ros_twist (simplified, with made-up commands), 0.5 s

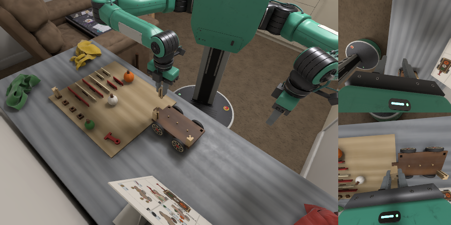R 587 -142 160, 1 -1 -100, 25 97 0, 19. L 620 265 229, 1 -2 -100, 93 -37 1, 46. Camera 1125 46 724, -61 -17 -78, -34 94 6

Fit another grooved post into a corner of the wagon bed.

right_twist: {linear: {x: -0.015, y: 0.058, z: -0.097}, angular: {x: -0.01, y: 0.00, z: -0.18}}
right_gripper: {position: 0.000}
left_twist: {linear: {x: 0.000, y: 0.000, z: 0.000}, angular: {x: 0.00, y: 0.00, z: 0.00}}
left_gripper: {position: 0.046}
